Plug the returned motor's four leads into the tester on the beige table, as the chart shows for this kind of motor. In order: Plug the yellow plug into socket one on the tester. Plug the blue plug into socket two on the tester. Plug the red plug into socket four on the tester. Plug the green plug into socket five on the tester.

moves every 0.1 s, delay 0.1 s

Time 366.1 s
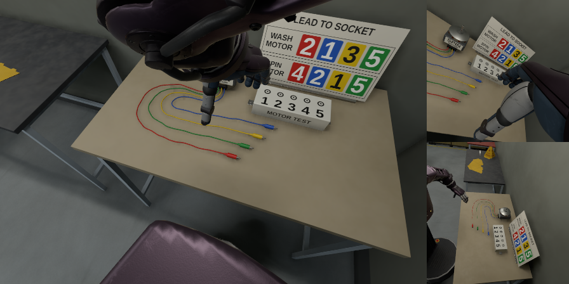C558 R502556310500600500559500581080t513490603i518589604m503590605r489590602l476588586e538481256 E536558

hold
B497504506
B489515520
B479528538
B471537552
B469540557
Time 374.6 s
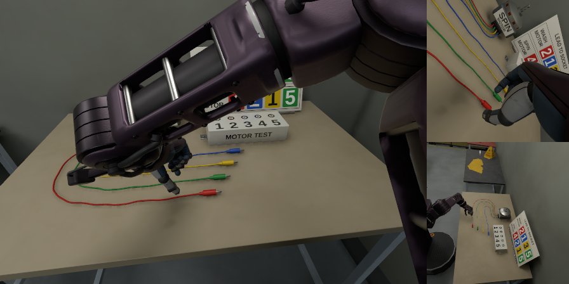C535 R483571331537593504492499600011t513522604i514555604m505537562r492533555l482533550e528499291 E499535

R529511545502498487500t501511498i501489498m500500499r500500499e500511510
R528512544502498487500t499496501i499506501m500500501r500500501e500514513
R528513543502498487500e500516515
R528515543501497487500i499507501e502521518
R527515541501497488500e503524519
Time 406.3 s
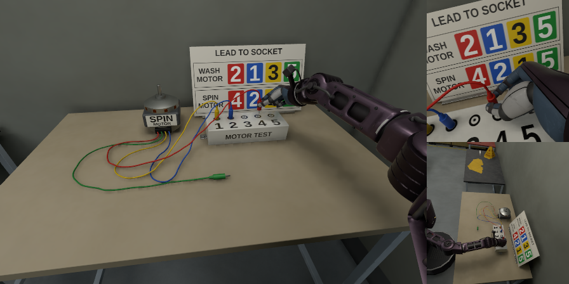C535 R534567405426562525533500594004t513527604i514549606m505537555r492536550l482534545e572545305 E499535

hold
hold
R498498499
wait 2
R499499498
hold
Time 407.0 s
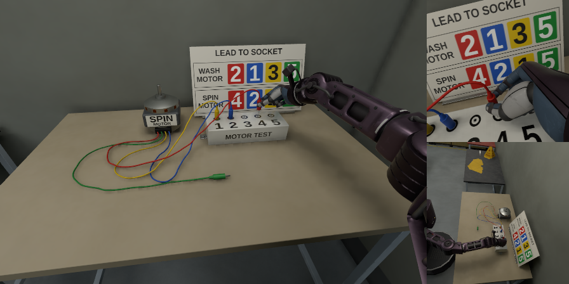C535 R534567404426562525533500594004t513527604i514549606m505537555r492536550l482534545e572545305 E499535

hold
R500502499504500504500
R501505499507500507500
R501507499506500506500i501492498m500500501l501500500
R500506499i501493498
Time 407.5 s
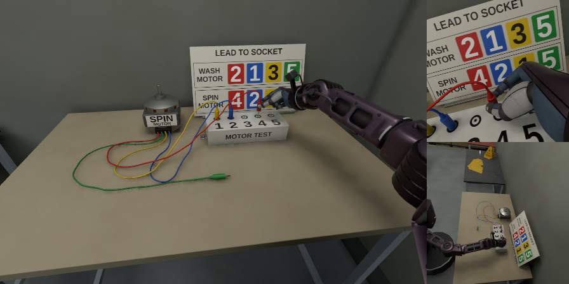C535 R534569404422556529533496594004t513527604i514549606m505537555r492536550l482534545e575549304 E499535

R498505499
R498504499r500499500
hold
hold
hold
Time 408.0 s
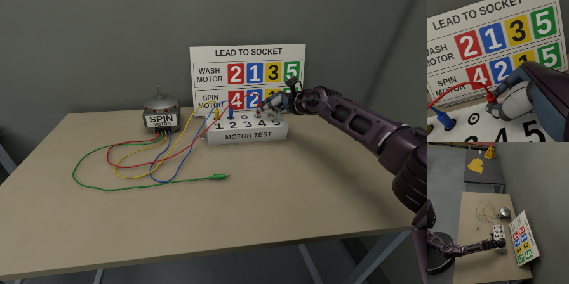C535 R534571405422555529533496594004t513526604i514549606m505537556r492535550l482534545e575550304 E499535

R499500499t501508498i501492497
Rt501513496i502487495
R499502499t501516495i502484493m500500498r499501499l500501499
R499504499r500501498
R499506499t502516495i503485494m500500498
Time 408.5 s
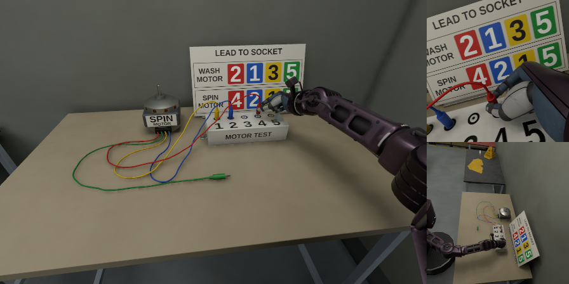C535 R534571405422555529533496594003t513527604i513547605m505537555r491535549l482535544e575551304 E499535

R499508499t502520493i503482492m500500498r500501498l500500499
R499510499t502523491i504479490
R499511499t502526489i503476488
R499512499t501528487i502473485
R498514500t502531485i505470482
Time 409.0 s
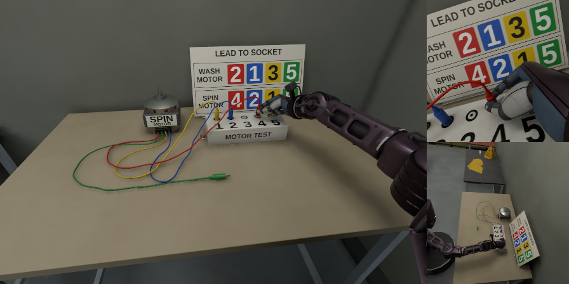C535 R534574405422554530533495594002t515528604i514548606m505537553r492536547l482535543e575552304 E499535

R498513500t501531484i506468481
hold
R498509499
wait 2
R498504499t500516494i503482492
R499499499t500499500i500499500
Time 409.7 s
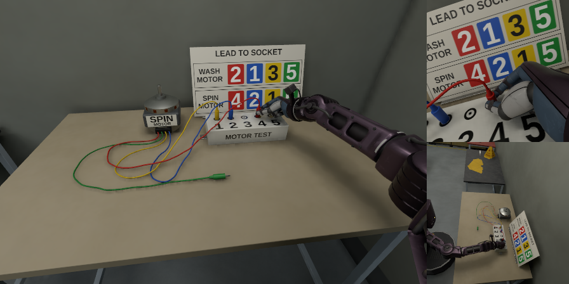C535 R534575405422554530533495594001t516529604i514549606m505537553r492536547l482535543e575553304 E499535

R499498499t500498500i500502500
R501498498t500496500i500504500
R504496496t499491500i500511499m500500502r500500501l500500501
R508492494500500498500t498490500i500511499m500498503r500500503l500499503
R509488489500499493500t498494500i500507499m500499506r500499504
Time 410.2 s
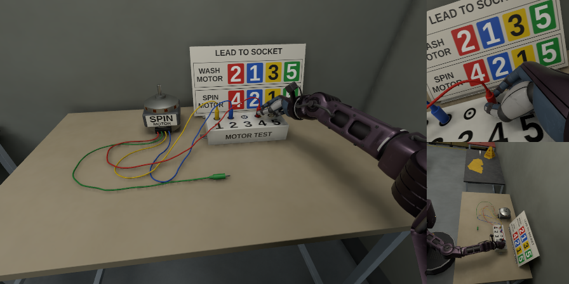C535 R535574404422555529533496594012t515522604i513556606m505537554r492536548l482535544e577551303 E499535

R507486482499497485500t498499500i499501500m500500505r500498506l501498503
R496488472497495478500m500500505l501499503e511462488
R485491463496494472500m500500504l501499502e508454485
R477496459495494469500m500500502r500500502
R473500460496494469500m500501502l500500501
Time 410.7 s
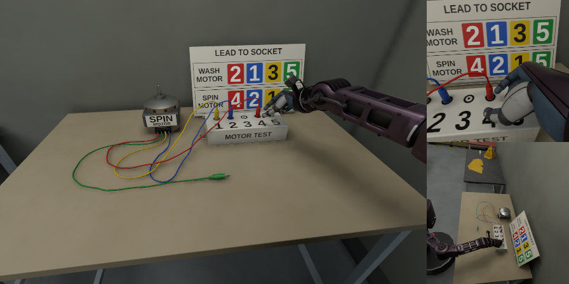C535 R535570391443579522524490597016t513519604i512560605m505536561r492534554l482533548e581534297 E499535

R470502463496494469500l500500501
R468503464496494469500l500500501
R466504464495494468500l500500501
R466506464495494468500
R465507465496494468500e455472506
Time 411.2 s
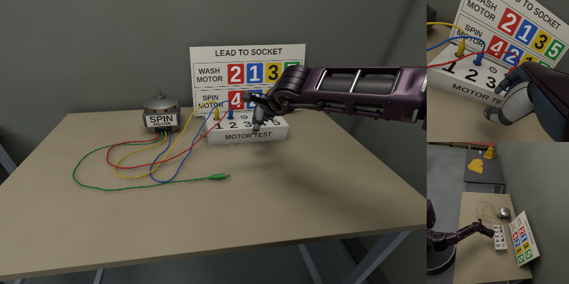C535 R520572371495599512507488599017t513519604i512560605m506537562r492534555l482532550e570518297 E499535

R465508466496494469500e449474506
R465510466496494469500
R465511466495494469500
R465513467495494469500
R466514469496495471500e433495500
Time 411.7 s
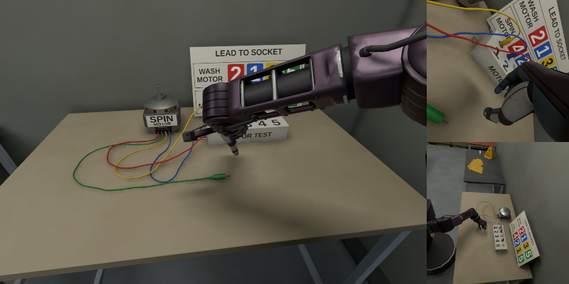C535 R507577356541591508493494600017t513519604i512560605m506537562r492534555l482532550e542509300 E499535

R474515476497497480500e449499498
R482513483499498490500e472505501
R492508491
hold
hold
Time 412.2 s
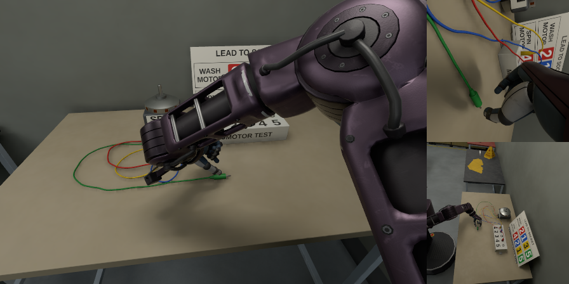C535 R498582348561579508488499599017t513519604i512560605m506537562r492534555l482532550e528510300 E499535

hold
hold
hold
R500500499
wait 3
R500506500
R500512501e501511508
R500518501e501515510
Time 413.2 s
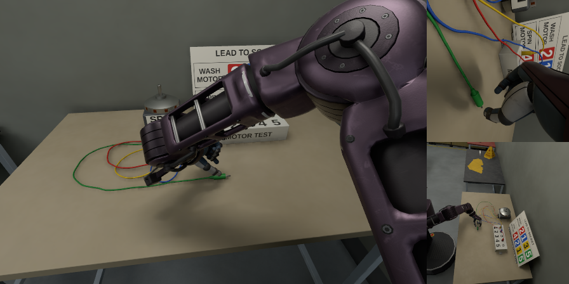C535 R498584348561579508488500599017t513519604i512560605m506537562r492534555l482532550e528512301 E499535

R500518500500501500500
R500514499
R499509499e501509505
hold
hold
